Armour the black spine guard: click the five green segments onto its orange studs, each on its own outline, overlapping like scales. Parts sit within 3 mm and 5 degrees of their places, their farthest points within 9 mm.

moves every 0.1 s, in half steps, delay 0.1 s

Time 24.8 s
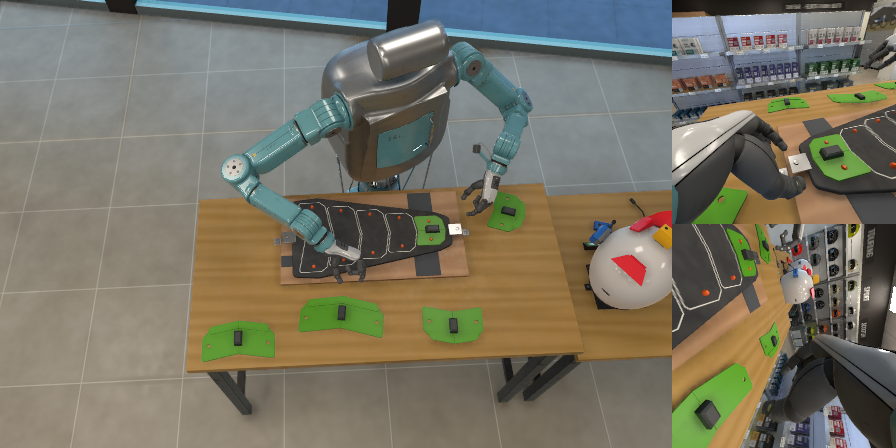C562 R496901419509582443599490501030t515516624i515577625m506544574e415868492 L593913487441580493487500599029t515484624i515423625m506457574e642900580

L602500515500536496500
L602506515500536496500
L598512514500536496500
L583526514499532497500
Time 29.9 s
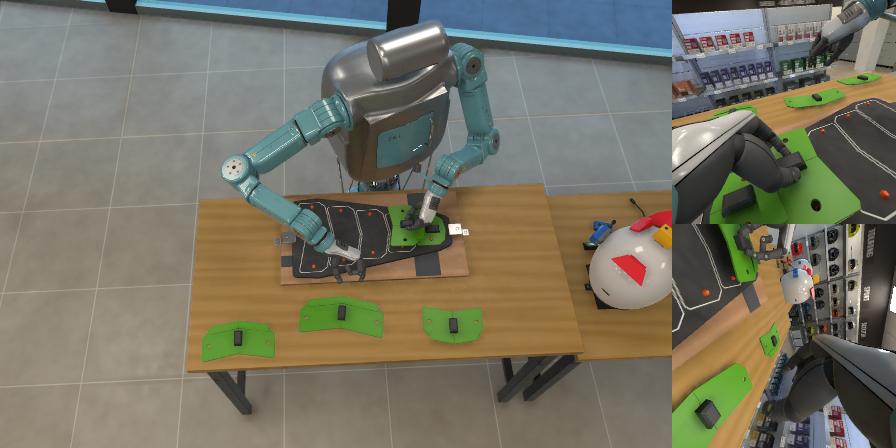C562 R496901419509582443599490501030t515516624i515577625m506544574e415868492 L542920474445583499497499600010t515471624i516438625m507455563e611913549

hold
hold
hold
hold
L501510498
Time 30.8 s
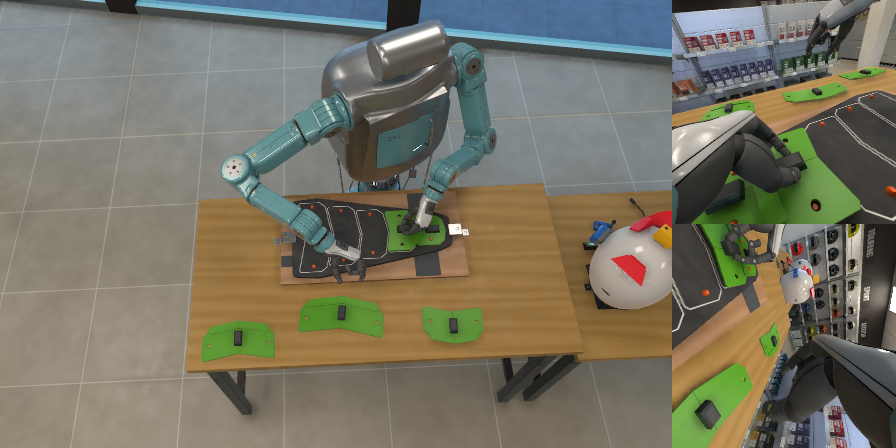C562 R496901419509582443599490501030t515516624i515577625m506544574e415868492 L541926474446584498497500600010t515471624i516438625m507455563e610915552

L500516500
L500518500
L500520500
L500526500
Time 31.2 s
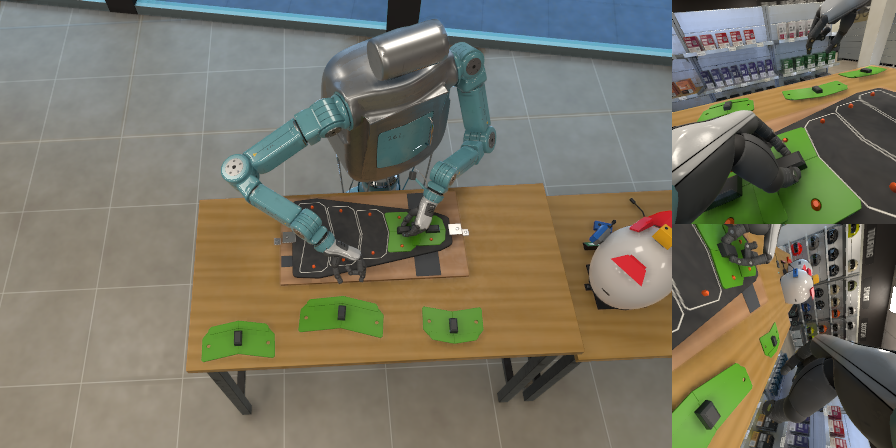C562 R496900419509582443599490501030t515516624i515577625m506544574e415868492 L541928474445583497497501600009t516471624i516438625m507455563e610915553

L500532500
hold
hold
hold
L497518501
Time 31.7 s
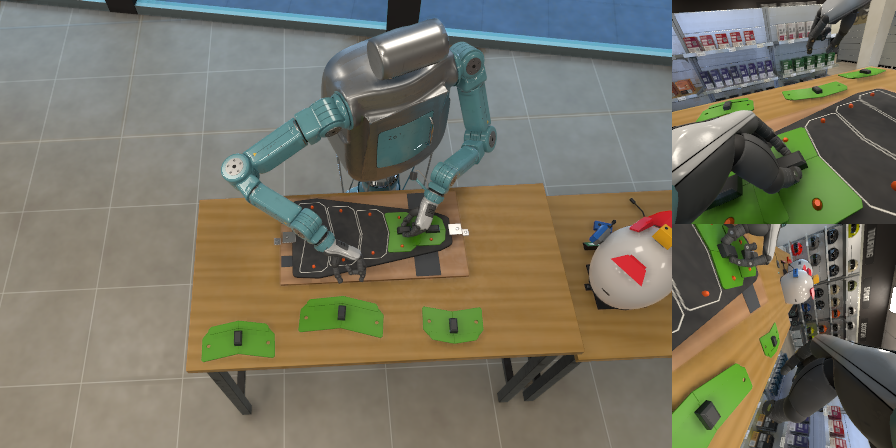C562 R496901419509582443599490501030t515516624i515577625m506544574e415868492 L541929474444583497497501600010t517472624i516439625m507455563e610915554

L497508501
L497498501
L497492501
hold
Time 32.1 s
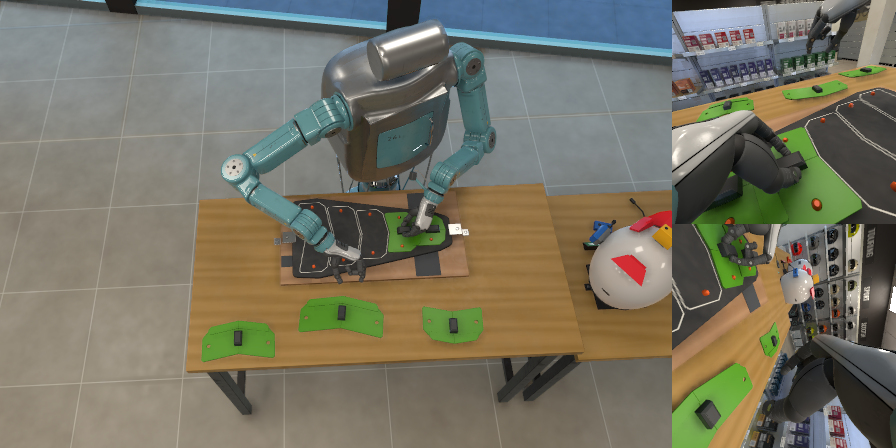C562 R496901419509582443599490501030t515516624i515577625m506544574e415868492 L541929474445584498497500600010t516471624i516438625m507455563e610915553

hold
R512498481490498494500 L500498500t502486497i502513496
R525498460477498487500 L500500500t501495499i501505499
R539500442471498482500 Lt500501500i500499500
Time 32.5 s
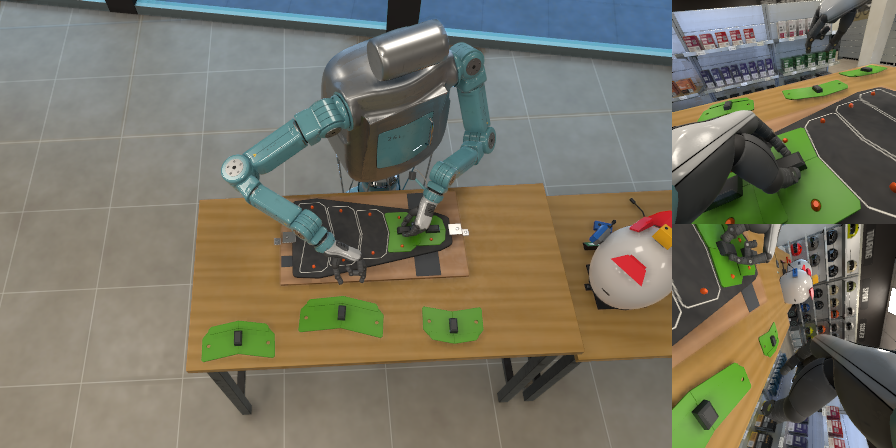C562 R497900417511580441599488502030t515516624i515577625m506544574e416868491 L541928474446584498496500600010t515471624i516438625m507455563e609915553

R553500433468496478500e544568477 L500496500t500501500i500499500
R569504435471496482500 L500474500t500502500i500498500
R581508444477498487500 L504446502t500502500i500498500
R590510459485500494500 L524428505499500493500t500506500i500494500m500501502
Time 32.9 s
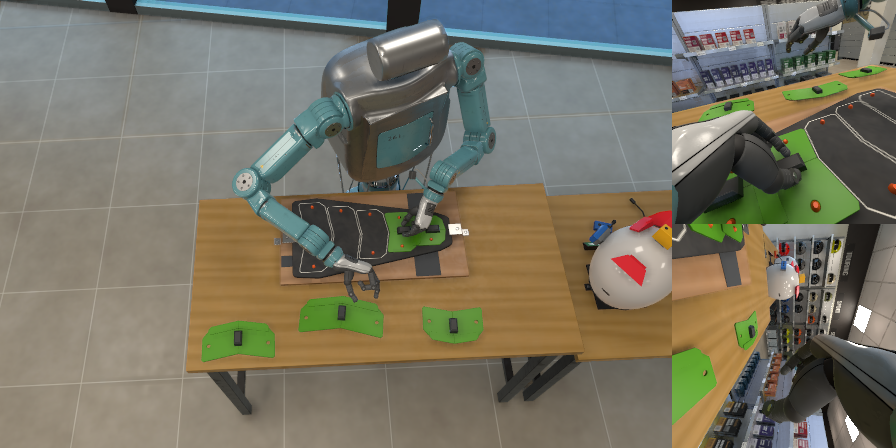C562 R508900404522563426597475508030t515516624i515577625m506544574e424881486 L541926474445584498497500600012t515473624i516436625m507455563e609915552

R594514469494502500500 L547422511498502484500t500510500i500489500m500501506
R600516478502504505500 L573436517498504478500i500489500m500502507
R601518485507504509500 L589456519500506474500m500501507e568462487
R600518493511506511500 L597474522499506471500m499500506e575462502
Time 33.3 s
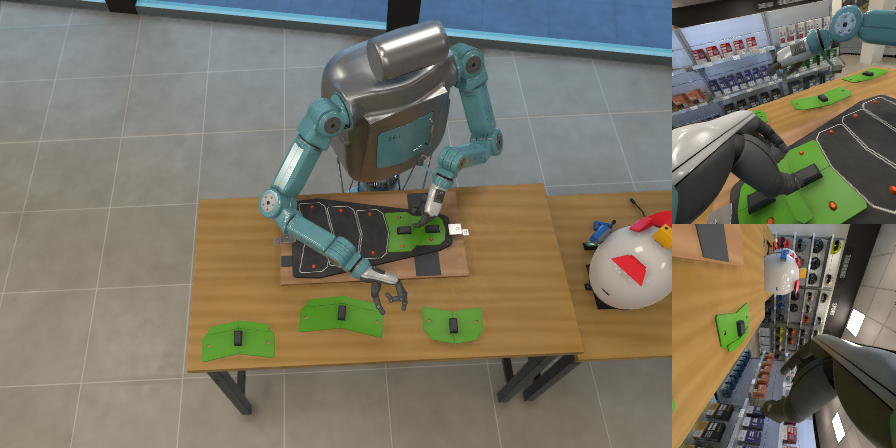C562 R528903396522559422596475508030t515516624i515577625m506544574e444894477 L551911476454589497498502600025t515481624i516426625m507457568e615910546

R600520497514506512500 L599486523499506471500
R600522499517504516500 L601492522499506471500
R599526501517504518500 L601492522499508470500
R596532502517506518500 L601494524499508470500m500500501
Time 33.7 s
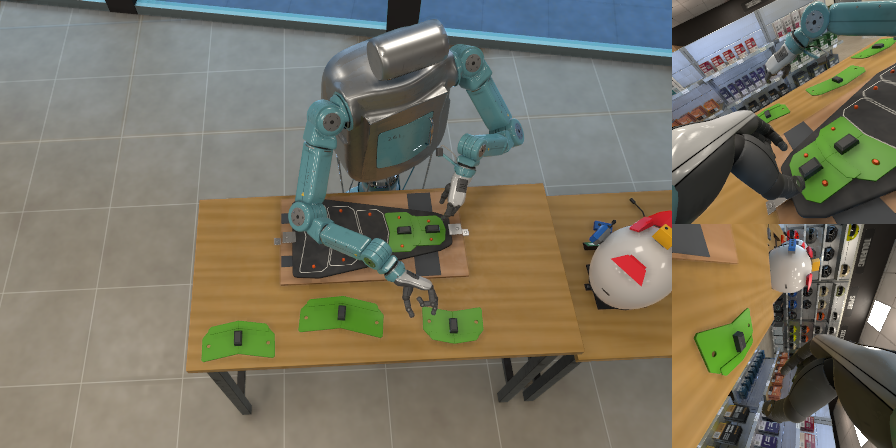C562 R550907395513568428599484503030t515516624i515577625m506544574e467897470 L573907481474596497503504600029t515483624i515423625m506457573e631902549

R591538505519506516500 L599494523499506470500
R578544506516504515500 L599494521501506470500
R561550505513502512500 L599492521501506470500
R538544502508502507500 L599492523501506470500
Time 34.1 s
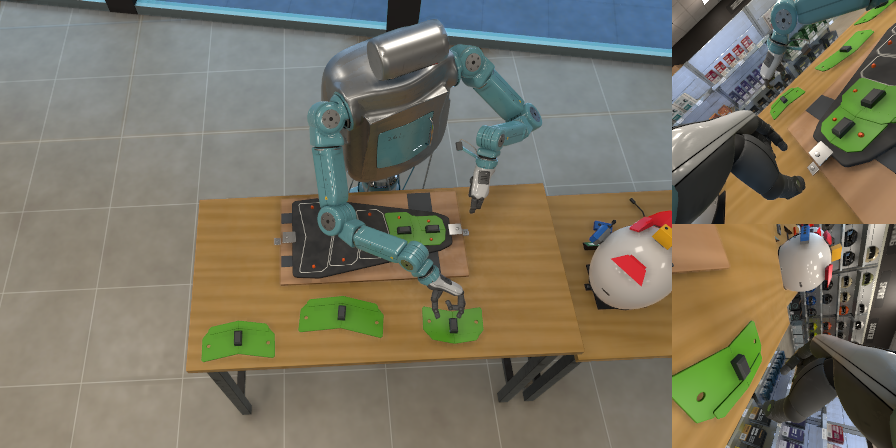C562 R569916396501578437600497497030t515516624i515577625m506544574e488894466 L596906486496600498509502600029t515484624i515423625m506457574e644894557

R519534501 L599494523501506470500
R504520500 L599494523501506470500
R500508500 L599496523501508470500
L601496522501506470500
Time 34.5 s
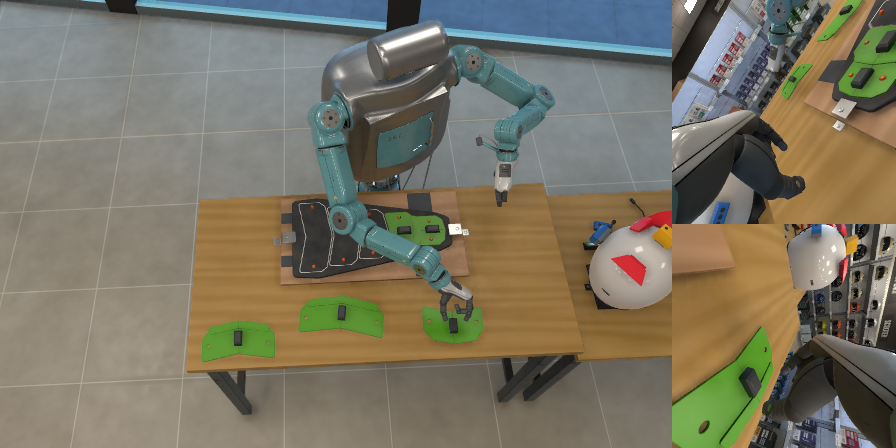C562 R574923396498580440600500496030t515516624i515577625m506544574e495893467 L618904491518598498514499599029t515484624i515423625m506457574e653884569

L601496522504506469500
L599496523504506469500
L599494523503506471500
L593494520502504473500
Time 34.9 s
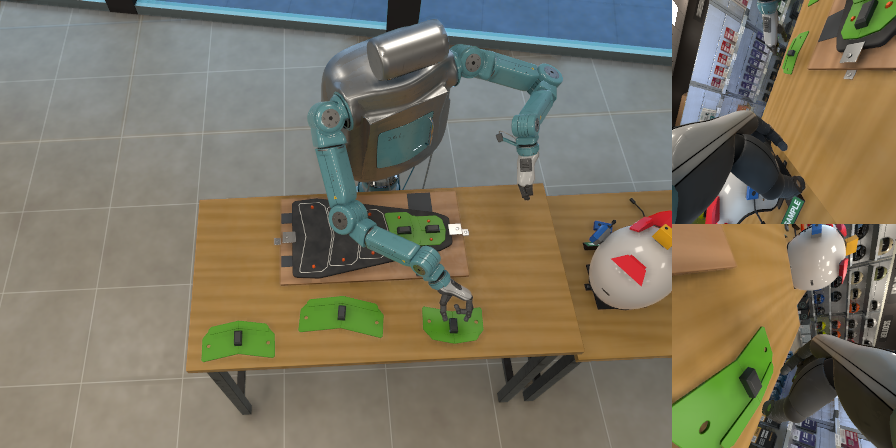C562 R574923396498580440600500496030t515516624i515577625m506544574e495893467 L641903496539592499518494598029t515484624i515423625m506457574e658875582

L581498518503504476500
L561498514501504481500
L541498510501502487500
L522498505
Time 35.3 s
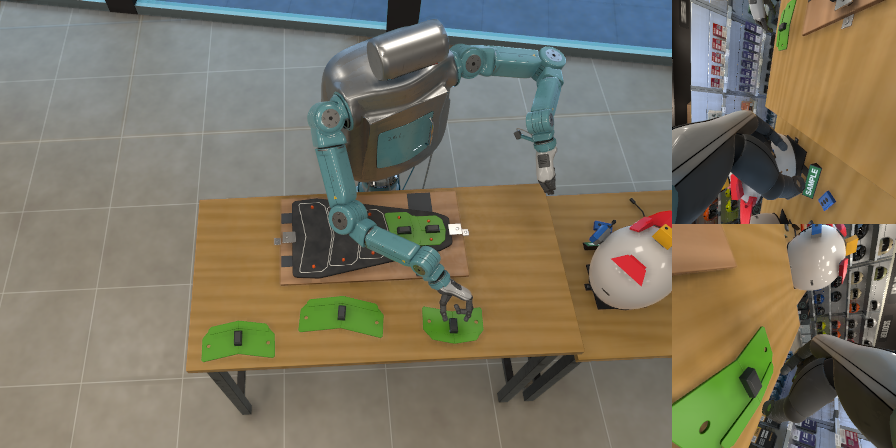C562 R574923396498580440600500497030t515516624i515577625m506544574e495893467 L659902499555584498520489597029t515484624i515423625m506457574e660867591

L506500500501500498500
hold
hold
R500522500t500505500i500496500
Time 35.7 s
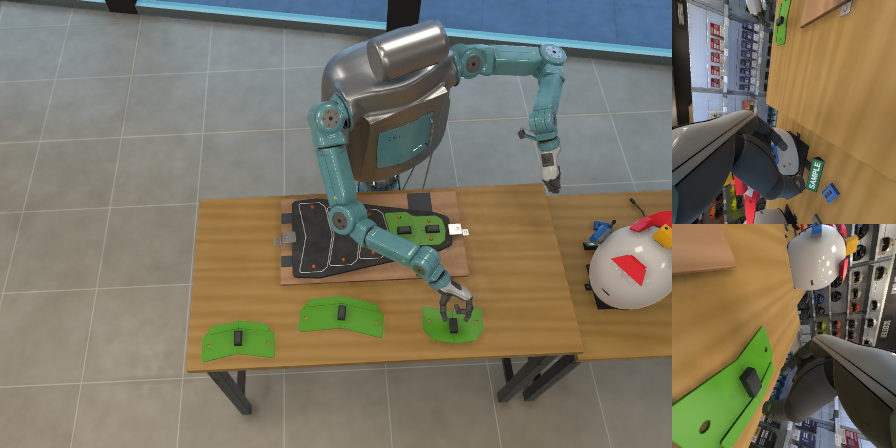C562 R574923396498580440600500496030t515516624i515577625m506544574e495893467 L662902500557582499520488597029t515484624i515423625m506457574e660866592

R500544500
R500550500t500505500i500496500
R500540500t500504500i500496500
R500528500t500504500i500496500
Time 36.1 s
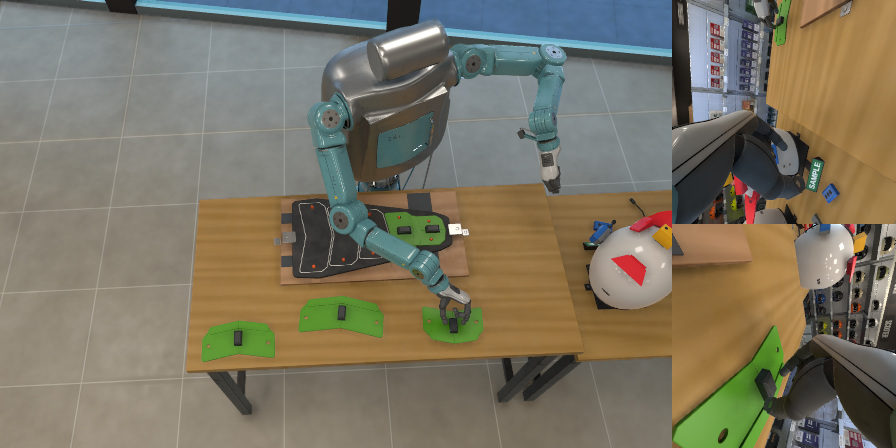C562 R574932396498580440600500496023t515521625i516573625m506544574e495895468 L661902500557582499520488597029t515484624i515423625m506457574e660866592

R500516500t500504500i500496500
R500506500t500505500i500496500
R500502500t500505500i500496500
Rt500505500i500496500
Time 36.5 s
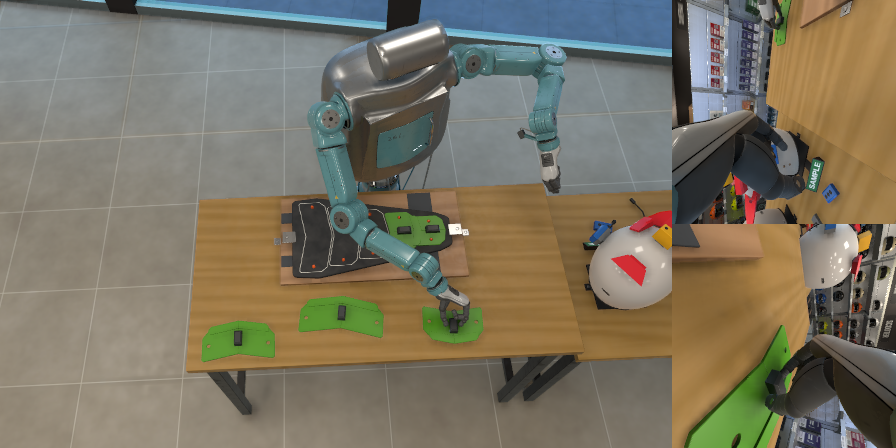C562 R574935396498580440600500496016t515525625i516569625m506544574e496896469 L661902500557582499520488597029t515484624i515423625m506457574e660866592

Rt500505500i500496500
Rt500505500i500496500
Rt500500499i500496500
Rt500504499i500496499
Rt501511497i501489497m500500497
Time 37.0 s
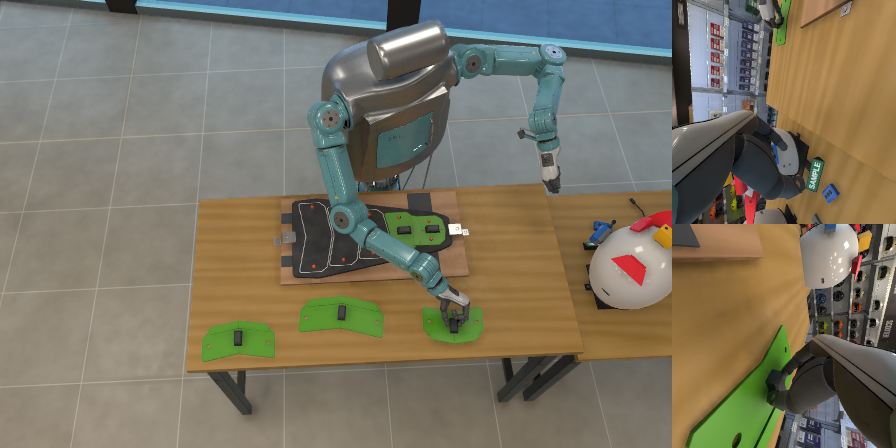C562 R574935396498580440600500496011t515529625i516565626m506544574e496896469 L661902500557582499520488597029t515484624i515423625m506457574e660866592

Rt501519494i502484494
Rt502520493i503483494m500500497
Rt502520494i503482494m500500497
Rm500500497
R500496500t501519494m500500497
R499474502502498501500m500500497
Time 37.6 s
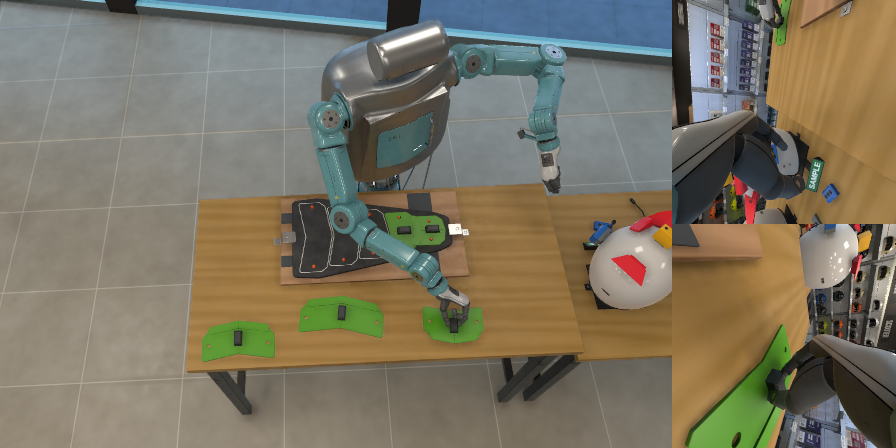C562 R574935396498580440600500496008t516531624i516564625m506544569e496896469 L661902500557582499520488597029t515484624i515423625m506457574e660866592

R496446505500496500500
R484426519500488500500m500500497
R466424540500476500500
R450440560500464500500m500500497e422508496
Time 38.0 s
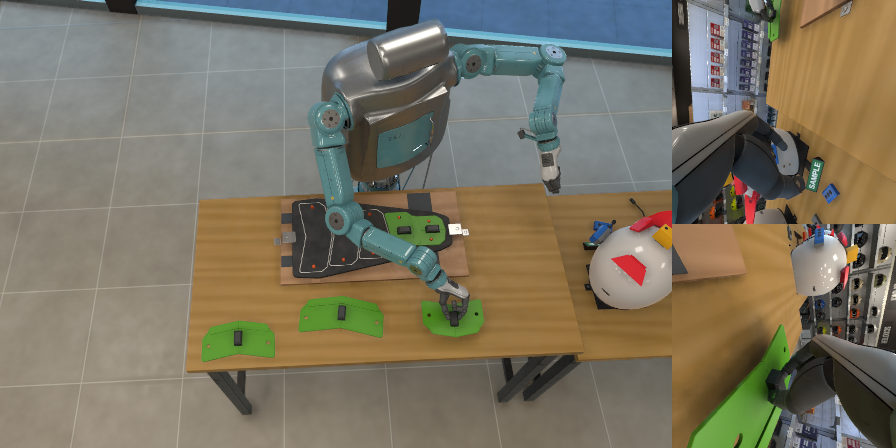C562 R572923399502580440600500503008t515531624i516564625m506544566e492894467 L662902500557582499520488597029t515484624i515423625m506457574e660866592

R439462575502454501500e410512504
R435482581502450501500
R434494583500448500500m500501498
R431500584500446500500
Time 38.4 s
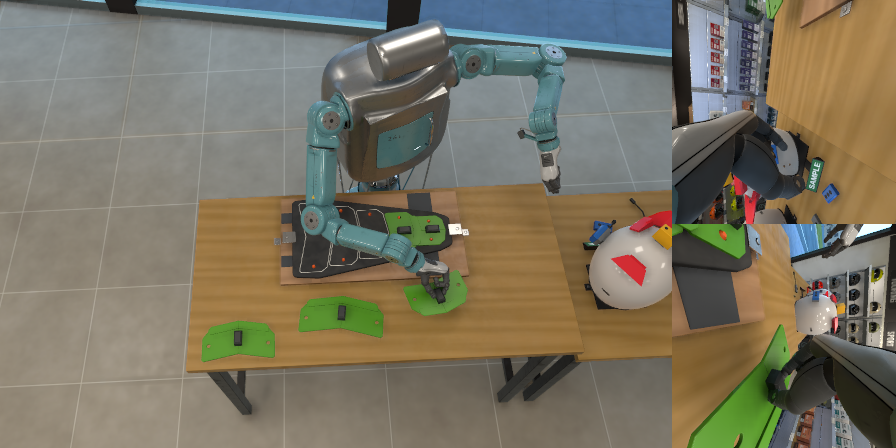C562 R560915415521580444593500536008t515531624i516564625m506544564e474896467 L661902500557582499520488597029t515484624i515423625m506457574e660866592

R431502584502446501500
R432502583502448501500
R432500583502448501500
R432500583502446501500
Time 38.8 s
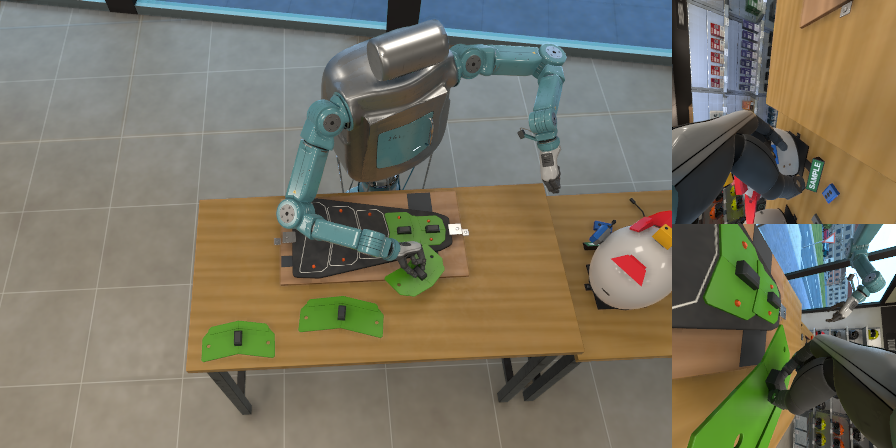C562 R546915434541580455573501568008t515531624i516564625m506545562e455895471 L661902500557582499520488597029t515484624i515423625m506457574e660866592

R434502583502446501500
R435502581503448499500
R435502581501448498500
R435502581500446500500
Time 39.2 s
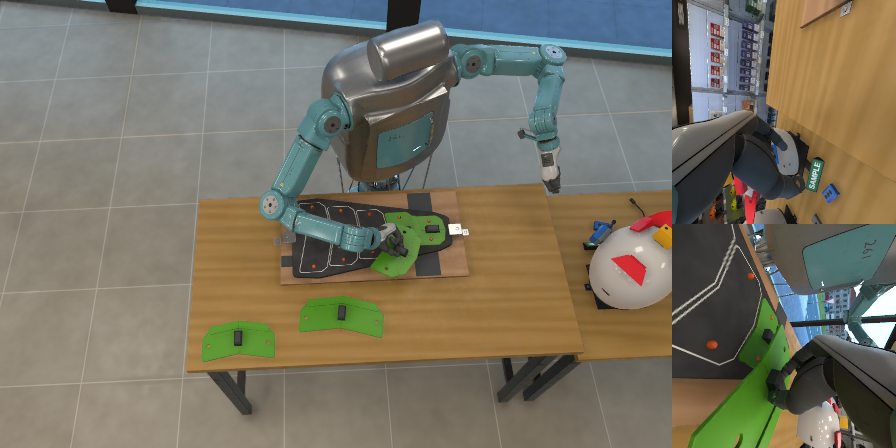C562 R532915452555580474542501591008t515531624i516564625m506545562e442891476 L661902500557582499520488597029t515484624i515423625m506457574e660866592

R435506580502448501500
R441514571502452501500
R451522562502458501500
R467528543502472501500
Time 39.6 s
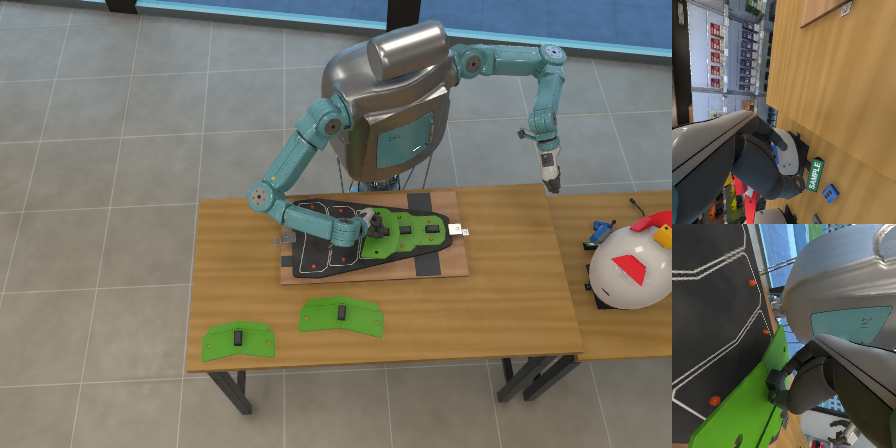C562 R519917469560580495506501600008t515531624i516564625m506545562e433887481 L661902500557582499520488597029t515484624i515423625m506457574e660866592

R483530521502486501500
R493520508500494500500
hold
hold
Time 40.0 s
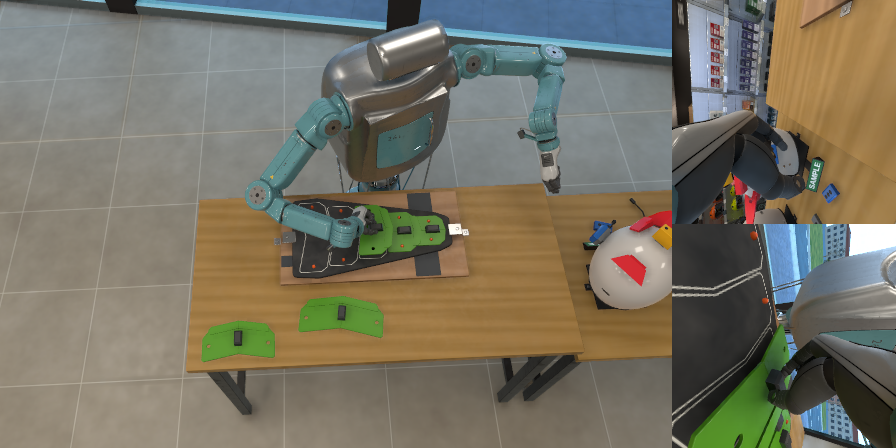C562 R516922474561579502496500600008t515531624i516564625m506545562e431887483 L661902500557582499520488597029t515484624i515423625m506457574e660866592

hold
R501512498504502502500
R502524496506504500500
R502524496t503519494i502481493
R501518498
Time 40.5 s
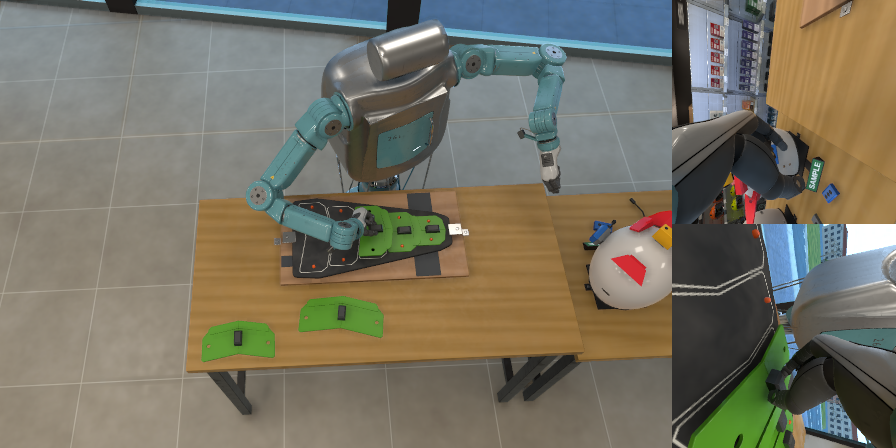C562 R516925473560580503497498600008t515531624i516564625m506545562e431888483 L661902500557582499520488597029t515484624i515423625m506457574e660866592

R500516500
R499516502
R499518502
R499522502
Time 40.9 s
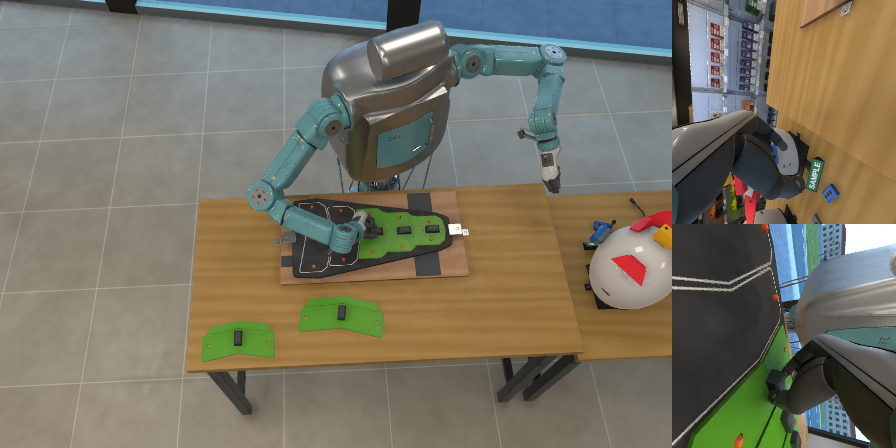C562 R516928473561579503498498600008t515531624i516564625m506545562e432889484 L661902500557582499520488597029t515484624i515423625m506457574e660866592

R500528500t503519494
R500532500501500503500
R501532503
hold
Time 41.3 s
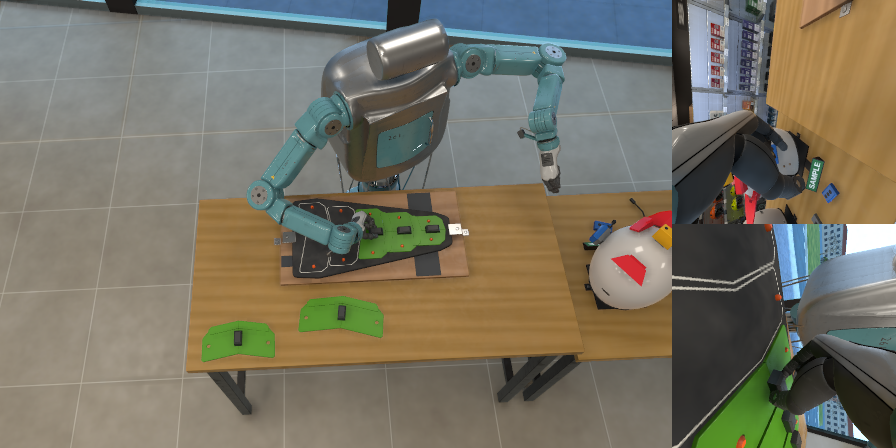C562 R516929473562578503498498600008t513531624i515564625m506545562e432889485 L661902500557582498520488597029t515484624i515423625m506457574e660866592

hold
R502518501 L501500498
R502506501
R502498501
R501492503
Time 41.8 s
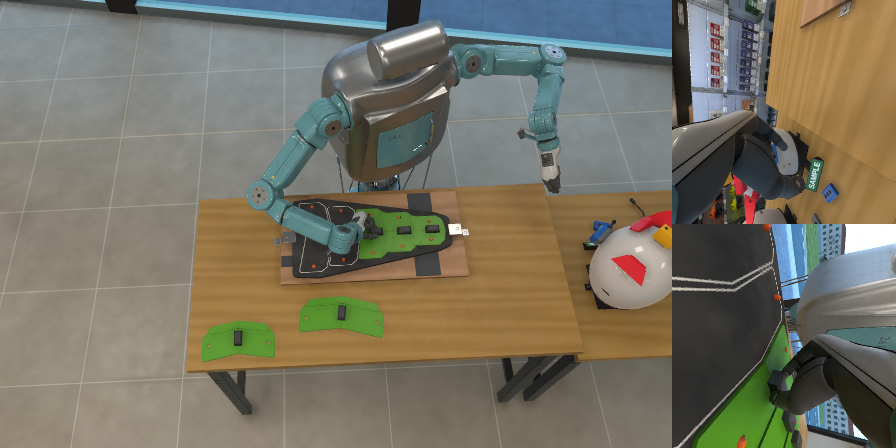C562 R516929473561579503499498600008t513531624i515564625m506545562e432890485 L662902500557582499520488597029t515484624i515423625m506457574e660866592

R501492503
hold
hold
R499498502t501515495i502486496
R500500500t500505499i500495499
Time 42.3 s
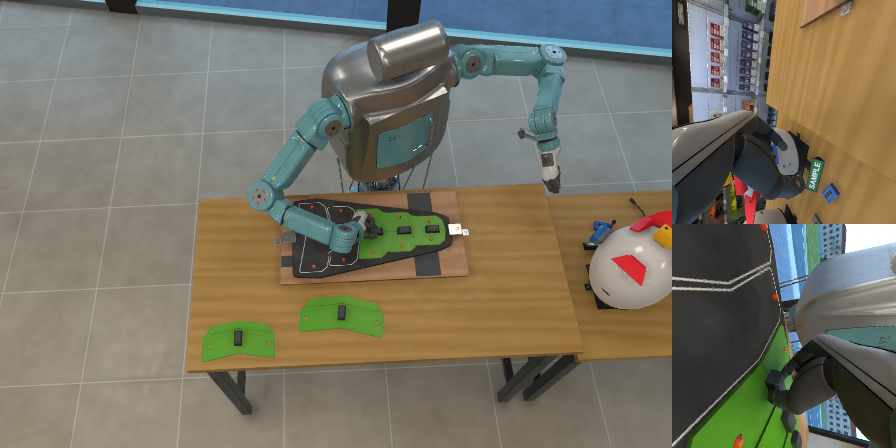C562 R516928473560580503498498600009t515531624i516564625m506545562e432889484 L661902500557582499520488597029t515484624i515423625m506457574e660866592

Rt500499500i500501500
R499500502t500499500i500501500
R500498500t500498500i500502500
R500492500t500498500i500502500
R500476500t500493500i500506500m500499502
R500458500t500488500i500512500m500499506
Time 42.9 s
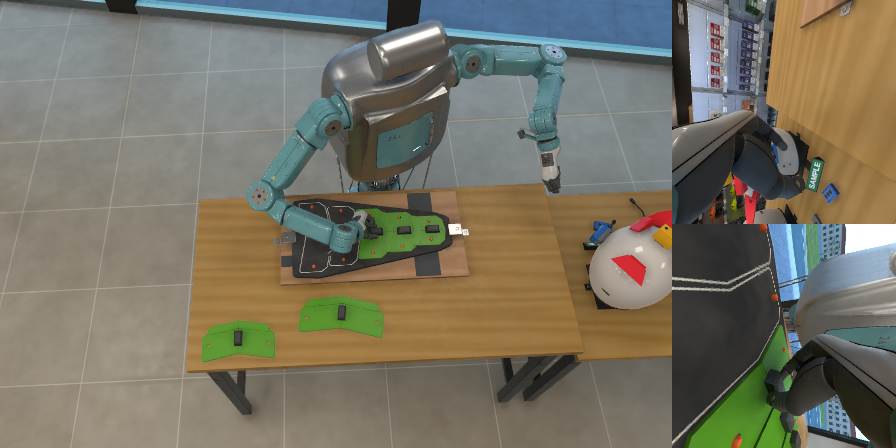C562 R516927473561580503498498600013t515528625i516567625m506545562e432889484 L662902500557582499520488597029t515484624i515423625m506457574e660866592

R498444499i500509500
R500438500m500500506
R500450500t500498500m500500506
R501468498m500500505
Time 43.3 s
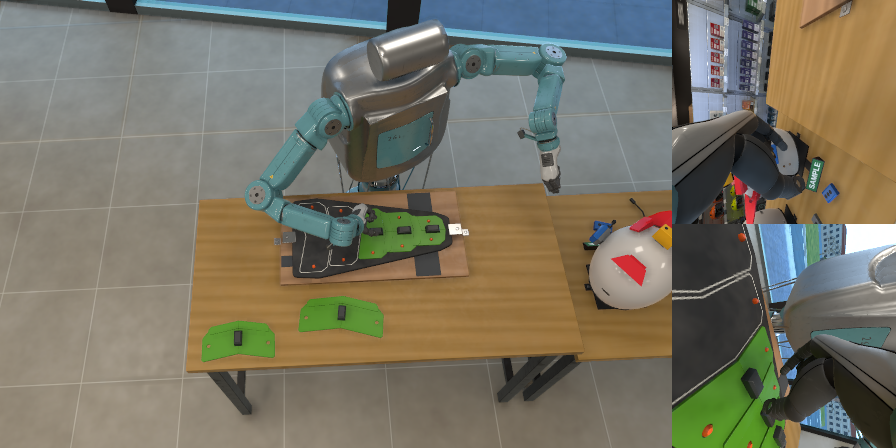C562 R516916473560580503498498600028t515517625i516577625m506544568e431886482 L661902500557582499520488597029t515484624i515423625m506457574e660866592

R500486500i499501500m500500504
hold
hold
hold
